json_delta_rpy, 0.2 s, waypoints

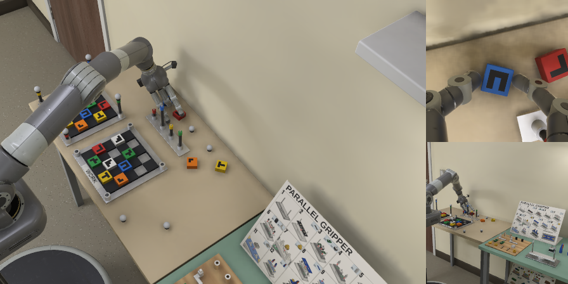R 815 187 32, 30 -17 -94, -37 -93 5, 41, tips 0 -34 176, 30 125 157, 0 31 178, -30 123 159. Base. Camera 18 -880 1476, 43 43 -79, 75 -66 5

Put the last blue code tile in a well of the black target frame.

{"arm": {"position": {"x": 0.4, "y": 0.1, "z": -2.5}, "rotation": {"roll": 0.1, "pitch": 0.0, "yaw": 0.1}, "grip": 0.24, "thumb": {"thumb_x": 0.0, "thumb_y": 3.0, "thumb_z": 0.0}, "index": {"index_x": 0.0, "index_y": 0.0, "index_z": 1.0}, "middle": {"middle_x": 0.0, "middle_y": -3.0, "middle_z": 0.0}, "ring": {"ring_x": 0.0, "ring_y": 2.0, "ring_z": -2.0}}}
